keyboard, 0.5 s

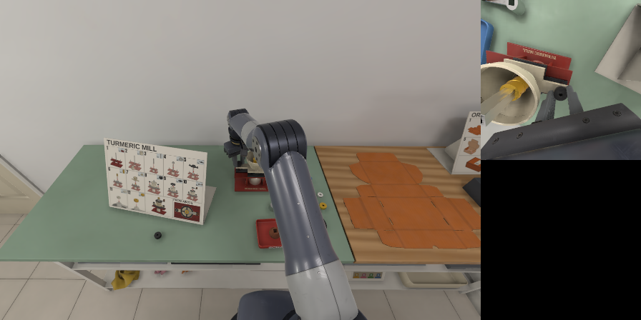R -7 649 621, 0 100 1, -86 0 -50, 25. Base. Camera 781, 0 71 70, 100 0 0

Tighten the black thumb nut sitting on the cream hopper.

> z15
